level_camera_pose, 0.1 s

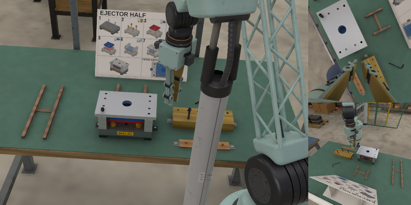R 112 913 1172, -2 100 -1, 58 2 82, 22. Base. Camera 1069, 3 63 78, 100 -5 0
R528728543498600499558502582022 B500500500

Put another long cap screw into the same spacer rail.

R541731546500600500556500583022
